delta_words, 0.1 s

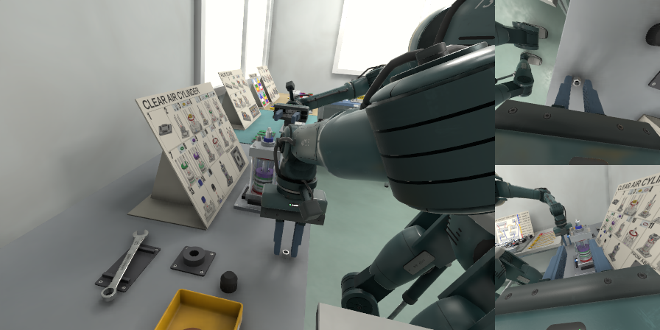R 127 177 856, -32 1 -95, -95 0 32, 40. L 98 342 450, -1 100 -1, -99 -1 12, 21. Base. Camera 1143, 3 37 93, 100 -7 0

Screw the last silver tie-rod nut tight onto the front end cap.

R right 0 L down 6 tipaway 0 B500500500
